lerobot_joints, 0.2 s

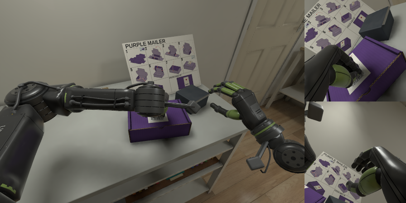R joints 72 63 -85 122 111 26 -35, 509 -91 189, 68 65 -34, 24 24 94, 33, tips 15 23 125, 21 71 125, 4 70 125, -12 71 121, -27 73 110. L joints 90 32 -84 119 44 -93 86, 500 72 93, 21 1 -98, -98 -4 -21, 0, tips 12 -48 121, 21 -49 125, 3 -50 125, -12 -51 122, -28 -53 109. Torso joints 258. Base. Head 13 37. Camera 106 18 460, 77 18 -61, 22 -97 0
{"right_j1.pos": 72.1, "right_j2.pos": 63.0, "right_j3.pos": -84.7, "right_j4.pos": 121.9, "right_j5.pos": 110.7, "right_j6.pos": 26.3, "right_j7.pos": -35.5, "right_grip.pos": 34, "right_thumb_x.pos": 15.1, "right_thumb_y.pos": 22.7, "right_thumb_z.pos": 124.6, "right_index_x.pos": 20.7, "right_index_y.pos": 70.8, "right_index_z.pos": 125.4, "right_middle_x.pos": 4.2, "right_middle_y.pos": 70.4, "right_middle_z.pos": 125.4, "right_ring_x.pos": -12.3, "right_ring_y.pos": 70.6, "right_ring_z.pos": 121.3, "right_little_x.pos": -27.4, "right_little_y.pos": 72.7, "right_little_z.pos": 109.6, "left_j1.pos": 89.8, "left_j2.pos": 32.4, "left_j3.pos": -84.3, "left_j4.pos": 118.9, "left_j5.pos": 43.6, "left_j6.pos": -92.6, "left_j7.pos": 85.6, "left_grip.pos": 0, "left_thumb_x.pos": 12.2, "left_thumb_y.pos": -47.7, "left_thumb_z.pos": 120.8, "left_index_x.pos": 20.5, "left_index_y.pos": -49.4, "left_index_z.pos": 124.9, "left_middle_x.pos": 2.9, "left_middle_y.pos": -50.1, "left_middle_z.pos": 125.3, "left_ring_x.pos": -12.3, "left_ring_y.pos": -51.1, "left_ring_z.pos": 121.7, "left_little_x.pos": -27.6, "left_little_y.pos": -53.1, "left_little_z.pos": 109.4, "t1.pos": 257.6, "forward.pos": 0.0, "left.pos": 0.0, "turn_left.pos": 0.0, "pan.pos": 12.9, "tilt.pos": 37.4}

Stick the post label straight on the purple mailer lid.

{"right_j1.pos": 72.1, "right_j2.pos": 63.0, "right_j3.pos": -84.7, "right_j4.pos": 121.9, "right_j5.pos": 110.6, "right_j6.pos": 26.3, "right_j7.pos": -35.5, "right_grip.pos": 34, "right_thumb_x.pos": 14.6, "right_thumb_y.pos": 22.5, "right_thumb_z.pos": 124.4, "right_index_x.pos": 20.6, "right_index_y.pos": 71.2, "right_index_z.pos": 125.3, "right_middle_x.pos": 4.2, "right_middle_y.pos": 70.7, "right_middle_z.pos": 125.5, "right_ring_x.pos": -12.3, "right_ring_y.pos": 70.7, "right_ring_z.pos": 121.3, "right_little_x.pos": -27.5, "right_little_y.pos": 72.8, "right_little_z.pos": 109.6, "left_j1.pos": 88.5, "left_j2.pos": 32.2, "left_j3.pos": -85.0, "left_j4.pos": 119.6, "left_j5.pos": 42.1, "left_j6.pos": -92.7, "left_j7.pos": 86.7, "left_grip.pos": 0, "left_thumb_x.pos": 19.2, "left_thumb_y.pos": -72.7, "left_thumb_z.pos": 107.8, "left_index_x.pos": 19.5, "left_index_y.pos": -31.4, "left_index_z.pos": 116.9, "left_middle_x.pos": 4.6, "left_middle_y.pos": -41.0, "left_middle_z.pos": 120.4, "left_ring_x.pos": -12.3, "left_ring_y.pos": -51.7, "left_ring_z.pos": 121.6, "left_little_x.pos": -27.7, "left_little_y.pos": -53.0, "left_little_z.pos": 109.4, "t1.pos": 257.6, "forward.pos": 0.0, "left.pos": 0.0, "turn_left.pos": 0.0, "pan.pos": 13.0, "tilt.pos": 37.5}
